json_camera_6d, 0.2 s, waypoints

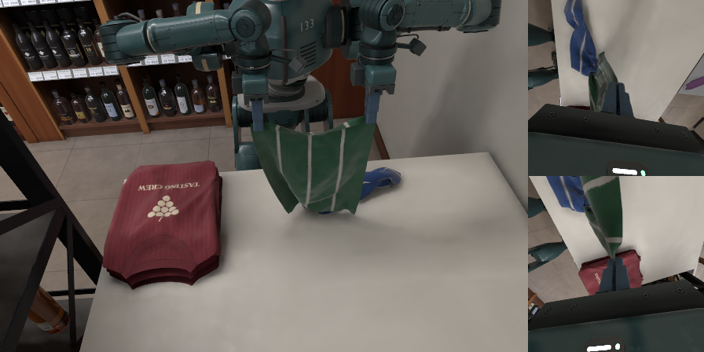R -12 -109 822, 5 79 61, 4 61 -79, 3. L 222 -124 816, 7 80 60, 3 60 -80, 2. Base. Camera 1678, -6 -68 -73
{"right": {"position": [-0.012, -0.109, 0.822], "rotation": [0.998, -0.064, -0.002, 0.037, 0.608, -0.793], "gripper": 0.003}, "left": {"position": [0.222, -0.124, 0.816], "rotation": [0.997, -0.074, -0.016, 0.031, 0.597, -0.802], "gripper": 0.002}, "base": [0.000, 0.000, 0.000]}

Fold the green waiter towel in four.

{"right": {"position": [0.002, -0.116, 0.825], "rotation": [0.998, -0.065, -0.004, 0.036, 0.601, -0.798], "gripper": 0.000}, "left": {"position": [0.238, -0.132, 0.819], "rotation": [0.997, -0.074, -0.028, 0.022, 0.599, -0.800], "gripper": 0.000}, "base": [0.000, 0.000, 0.000]}
